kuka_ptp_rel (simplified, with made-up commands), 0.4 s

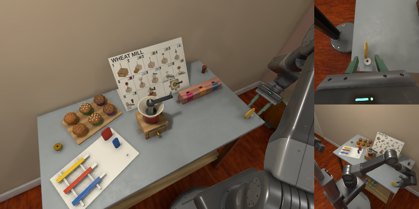R joints 48 66 63 17 81 25, 405 -375 62, -10 54 -84, 98 17 0, 50. Torso joints 526. Base. Camera 116 281 764, 58 -22 -79, -38 -93 -1

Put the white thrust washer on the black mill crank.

PTP_REL {A1 0.01, A2 0.50, A3 -0.15, A4 0.01, A5 -0.32, A6 -0.11}
